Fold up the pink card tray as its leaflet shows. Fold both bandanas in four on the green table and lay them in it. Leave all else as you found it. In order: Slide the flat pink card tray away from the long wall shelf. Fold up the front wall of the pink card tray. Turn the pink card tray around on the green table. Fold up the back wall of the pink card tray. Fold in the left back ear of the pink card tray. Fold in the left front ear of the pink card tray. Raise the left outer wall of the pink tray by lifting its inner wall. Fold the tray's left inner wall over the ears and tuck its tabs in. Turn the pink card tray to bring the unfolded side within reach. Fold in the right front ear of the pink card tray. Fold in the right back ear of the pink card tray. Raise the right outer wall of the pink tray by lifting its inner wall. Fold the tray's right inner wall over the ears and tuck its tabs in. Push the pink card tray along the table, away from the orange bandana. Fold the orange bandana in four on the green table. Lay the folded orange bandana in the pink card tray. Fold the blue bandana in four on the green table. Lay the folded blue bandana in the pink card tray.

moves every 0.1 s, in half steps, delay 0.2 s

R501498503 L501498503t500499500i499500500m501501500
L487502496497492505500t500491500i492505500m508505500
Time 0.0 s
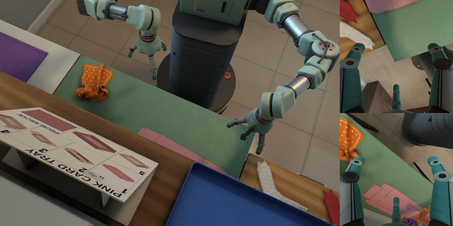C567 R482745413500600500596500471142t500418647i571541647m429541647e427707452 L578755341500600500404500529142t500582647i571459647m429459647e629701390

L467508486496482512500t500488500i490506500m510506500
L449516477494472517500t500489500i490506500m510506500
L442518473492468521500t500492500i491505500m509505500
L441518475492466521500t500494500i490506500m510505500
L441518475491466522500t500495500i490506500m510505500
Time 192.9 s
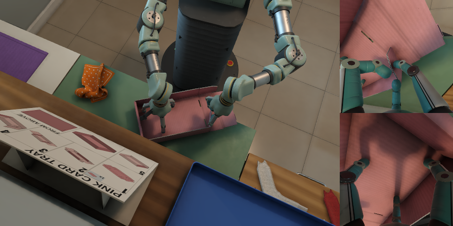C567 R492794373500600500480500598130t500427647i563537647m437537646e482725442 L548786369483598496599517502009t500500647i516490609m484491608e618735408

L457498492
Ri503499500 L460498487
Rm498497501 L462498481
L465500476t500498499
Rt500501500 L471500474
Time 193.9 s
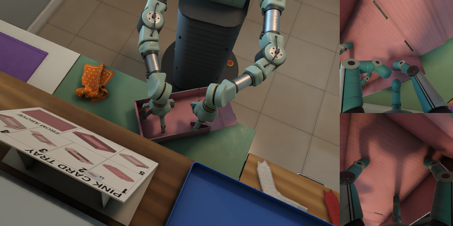C567 R492794373500600500481500598130t500427646i563536646m437536647e483725442 L533786362483599497599517502010t500499646i516490609m484491608e597732408

L496500487t500501500
L496500491
L498498495
Rm497498499 L498496499
Rt500502501 L502484505
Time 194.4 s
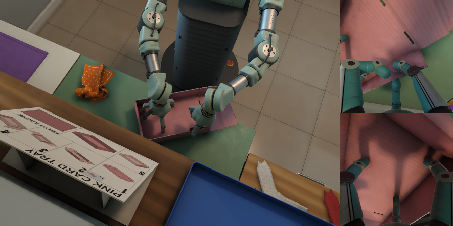C567 R492794373500600501480499598130t500426646i563536647m437536647e483725442 L531786357483599496599517502009t500500646i516490609m484491608e591731409

L502468510
L504454513t500499501
L504450515
Ri503500500 L504464511
Rm500498501
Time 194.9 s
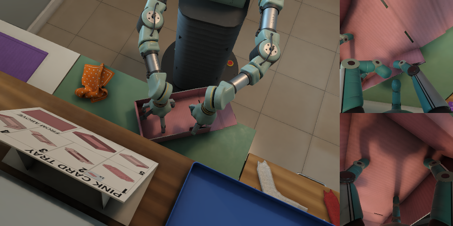C567 R492795373499600500481500598131t500427647i563537647m435536646e482725442 L531782358483598496599517502009t500500646i516490609m484491608e592728409

Rm501498501 Lt500501500
Rm502498502
hold
Ri503499500m503498502
Rm504498502
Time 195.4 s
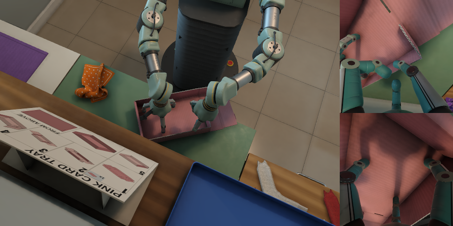C567 R492795373499600499481500598132t500427647i564537647m434537646e482725442 L532777360483598496599517502009t500500647i516490609m484491608e594726409

L498500499
Rm505498502
L498500499
Rm505498501
Rm506498501
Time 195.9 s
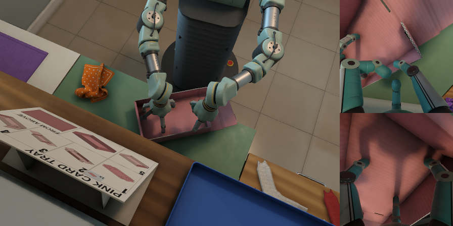C567 R492794373500600500481500598132t500427647i564537647m434536646e482725442 L532777359483598496599517502009t500500647i516490609m484491608e594726409

Ri502499499
Ri501499500m507498502
L504500518500502500500
L514500547498504499500
Rt500501500m508498502 L527502576498504499500
Rt500500501 L531500589500504500500
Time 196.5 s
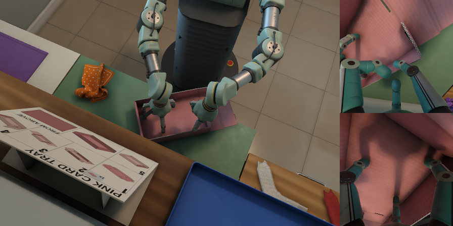C567 R492795373500600499482501598132t500427647i564537646m435537646e482725442 L532777360483598496599517502009t500500647i516490609m484491608e594726408

Rt500499500m509498502 L532502592500506500500
Rt500500501 L529500593500506500500
Rt500499500i500499501m509497503 L528500592501506498500
Ri499499501m510497503 L528500592501506498500
L529502590501506498500
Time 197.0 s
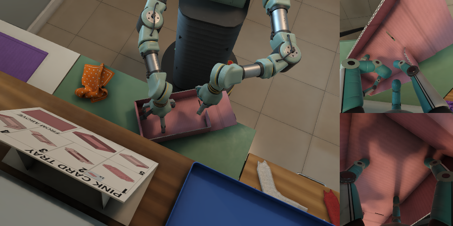C567 R492795373500600499482501598132t500427647i565537646m435537646e482725442 L538778379483598495599517498009t500500647i516490609m484491608e613730407

L530502591500506500500
Rm511497503 L529502590500506500500
Ri498499501 L529502590500506500500
L523520570
Rm512497503 L515550537
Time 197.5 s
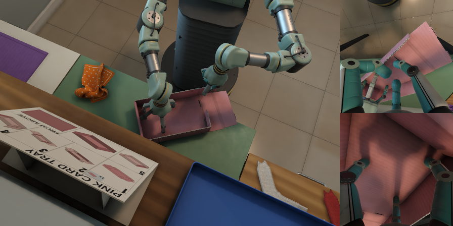C567 R492794373500600500482500598132t500427647i565536646m435537646e482725442 L545778400483598495598517493009t500500647i516490609m484491608e623733408

Rt500500499m512497502 L510560503503502499500
Ri497500500 L509540482
Ri497500501 L511514470
Ri496500501m512497502 L508500466
Rm513497503 L505496462
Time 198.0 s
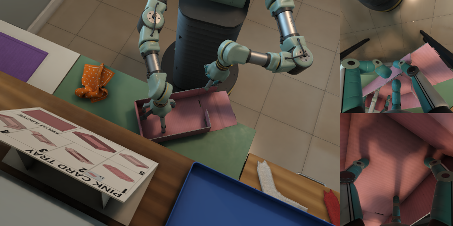C567 R492795373500600500482500598132t500426646i565536646m436537646e483725442 L549787407483598496598517491009t500500647i516490609m484491608e628739410

Rt500501501i495499502 L502494461t500500499
R495526506 L496496458
Ri494499502 L492496458
Rt500501501m514497503 L485496459
L480496463
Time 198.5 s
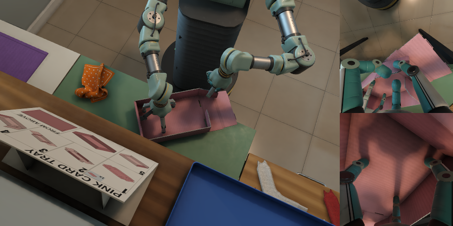C567 R493795373500600500481500598132t500426646i565537646m436537646e483725442 L551787399483598496598517491009t500500646i516490609m484491608e629738410

Rt500501501i493499502 L474498467
L471498470
Rm513497503 L467498472
Ri493499502 L465498476t500499501
L462498481
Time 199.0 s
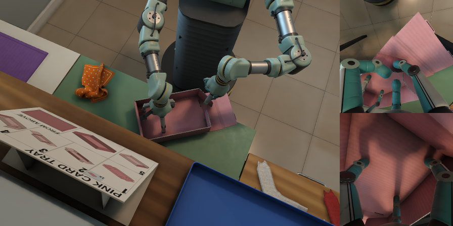C567 R492794373500600500481500598131t500427647i565537646m437537646e483725442 L547786390483598496598517491009t500500646i516490609m484491608e624737409

Ri492499502 L460498487
Rm510497503 L457498492
Rt500502501 L456498498
Rm509497503 L456500503t500500499
L456500507
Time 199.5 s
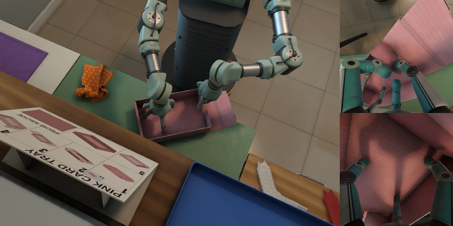C567 R492794373501600500481500598130t500427647i564537646m439537647e483725442 L538786386483598496598516491009t500500648i516490609m484491608e615736408

Rt500502500i492498502m508497502 L460500513
L462500517t500499499
L468500520
Ri492498502m507497502 L472500520
L479500521
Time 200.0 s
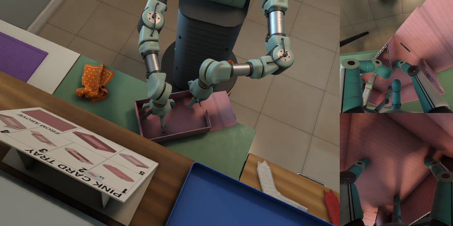C567 R492794373501600500480500598130t500427647i564537646m439536647e483725442 L529786388483598496598516491009t500501647i516490609m484491608e606736408

Ri491498502 L481500520t500499499
Rm506497502 L486500515
L488500514
L493500510t500499500
Rt500503501m506498501
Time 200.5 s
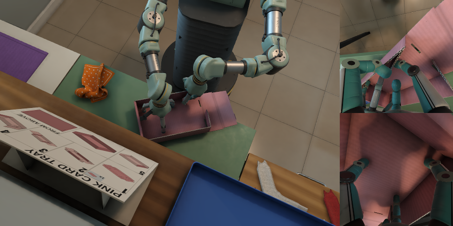C567 R492794373501600501480499598130t500426646i564537646m438536647e483725442 L524786392483598496598516491009t500500646i516490609m484491608e602736408

Rm505498501 L500490500
Ri492497502 L502476496
L504460491
L507450490
Rm505498502 L507454490
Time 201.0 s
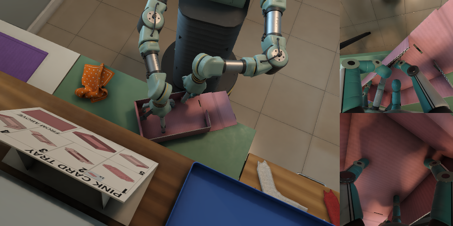C567 R492794373500600500480500598130t500426647i563537646m438536647e483725442 L524785392483598496598517491009t500500646i516490609m484491608e602735408

Rt500504501 L503472495
Rm504499501
Lt500501500
R499528506i492497502
hold
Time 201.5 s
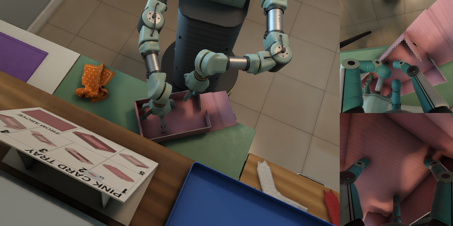C567 R492794373500600500480500598130t500427647i563537646m438536647e483725442 L525777391483598496598517491009t500499646i516490609m484491608e603730408

Rm504499502
Ri492496502
Rm503499502
L502500501
L530498497501496503500
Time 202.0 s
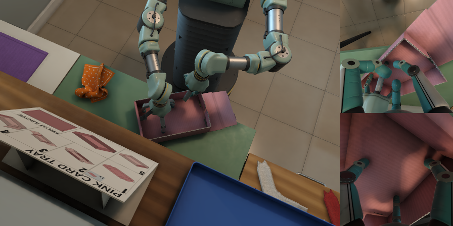C567 R492794373500600500480500598130t500427647i563537646m438536647e483725442 L525777391483598496598517491009t500500646i516490609m484491608e603730408

L566496493500492509500
L595494489500488513500
L604494489502488514500
L603502491502488514500e614536517
Rm503499501 L601512490502490514500
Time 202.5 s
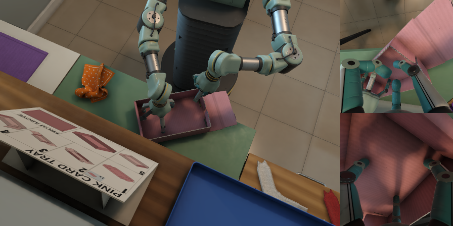C567 R492794373500600500480500598129t500427647i563537646m437536647e483725442 L537777390478597495597522496009t500500646i516490609m484491608e614732407

L598524491500490513500
L598530488500492513500
Ri493495503 L595534489500492513500
Rm502499502 L595536489502492514500
L586546494501492512500
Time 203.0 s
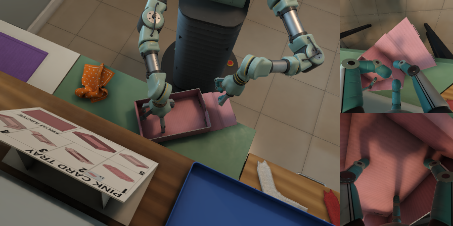C567 R492794373500600500481500598129t500427647i563537646m437536647e483725442 L560781387467594493594533503009t500500646i516490609m484491608e641741414

Rt500503500m502499501 L572560498500496509500
L552576504500498504500
L531584505
Rm501499501 L491568500
Ri494496502 L451540491
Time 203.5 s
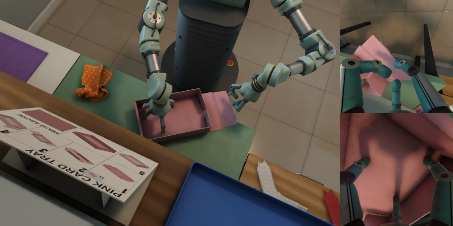C567 R492794373500600501481499598129t500427646i563536647m438536647e483725442 L577794387460591492591540507009t500500646i516490609m484491608e659749426

L438514489
Rm501500501 L456500494
Rt500503501 L481484497
Ri494496501 L496470500
L500462500
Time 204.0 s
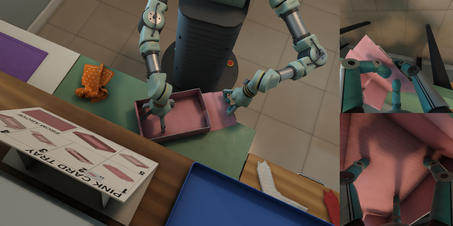C567 R492794373500600501481499598129t500427646i563536647m437536647e483725442 L569802385460591492591540507009t500500646i516490609m484491608e654755424

L498458499
R499526506t500503501m500500501 L494452499
Rt500503502 L489448499t500499500
L485446499
Ri495496502m500501500 L480444499
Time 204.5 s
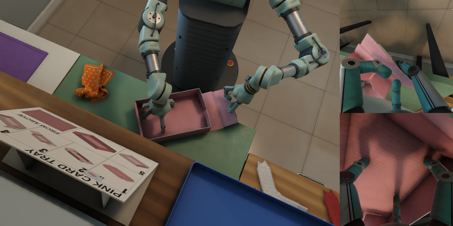C567 R492794373500600501481500598129t500427646i563536646m437536647e483725442 L569793385460591492591540507009t500501647i516490609m484491608e653751422

L475444496
L469446495t500497499
Rt500502500 L465452494
Rm499500500 L461454494t500496498
L455458491
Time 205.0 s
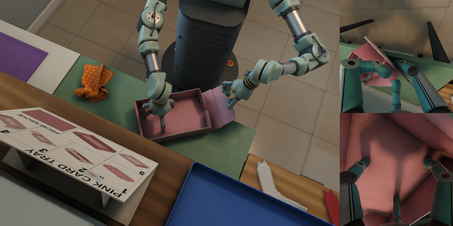C567 R492794373500600500481500598129t500428647i563537647m437537647e482725442 L564781384460591492591540507010t500502648i516490609m484491608e649745418

L453462492t500496498
L450468493
Rt500501500 L450472493
Ri496495502 L448478492t500497498
L449482490
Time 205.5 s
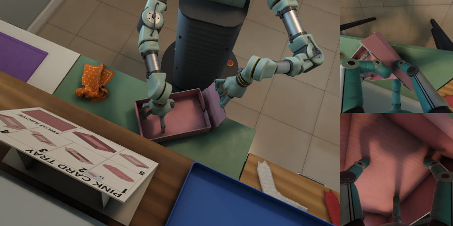C567 R492794373500600500481500598129t500428647i563537647m437536647e482725442 L554773382460591492591540508009t500500647i516490609m484491608e640740413

L449488490
L453490492
L467494495
L483496498
Rm498501500 Lt500499499
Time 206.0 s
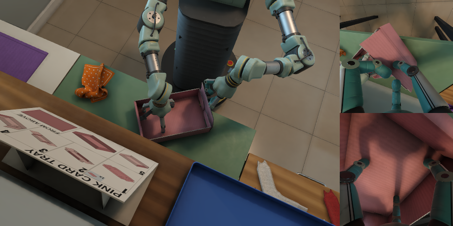C567 R492794373500600500481500598129t500427647i563536647m437536647e483725442 L543769380460591492591540507010t500499646i516490609m484491608e629737410

hold
hold
L485504499t500499500
Ri497496501 L471506495t500499500
L464510495t500500501
L464510495t500501500
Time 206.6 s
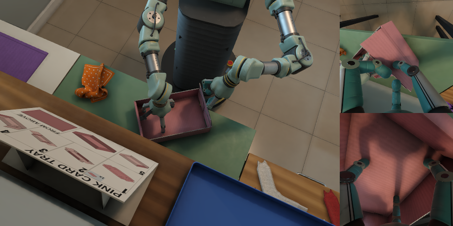C567 R492794373500600500481500598129t500427646i563536647m437536647e483725442 L541770379460591492591540507010t500499646i516490609m484491608e627737409

L469512495
Rt500501501 L469514495
L473518496
L474520498t500498499
Rm497502500 L479522498
